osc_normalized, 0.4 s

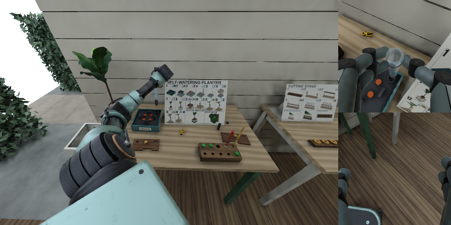R 306 -245 844, 78 7 -63, 17 -98 10, 126, tips 0 -75 146, 12 74 147, -12 74 147. L 490 756 1108, 16 75 -64, 98 -21 0, 15, tips 0 17 145, 12 -15 146, -12 -15 146. Base. Head 53 39. Camera 102 70 1498, 46 63 -63, 80 -59 0

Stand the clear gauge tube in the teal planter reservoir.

[0.000, 0.000, 0.000, 0.000, 0.000, 0.000, -1.00, 0.000, 0.000, 0.000, 0.000, 0.000, 0.000, 0.000, 0.000, 0.000, -0.006, 0.054, -0.291, -0.004, -0.006, 0.042, 0.99, 0.000, 0.000, 0.000, 0.000, 0.000, 0.000, 0.000, 0.000, 0.000, 0.000, 0.000, 0.000, 0.000, 0.000]
